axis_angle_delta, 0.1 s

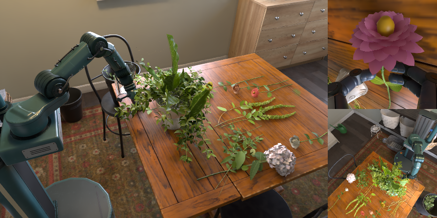R 530 141 14, 21 -48 -85, 3 87 -49, 16, tips 0 -16 108, 10 15 109, -10 14 109. Camera 300 -785 858, 27 70 -66, 93 -36 0

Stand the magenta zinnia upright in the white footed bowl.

position: 0.0 0.0 0.0; rotation: 0.64 0.76 0.07 0.2; gripper: 0.6; thumb: 0.0 0.4 0.0; index: 0.0 -0.4 0.0; middle: 0.0 -0.4 0.0
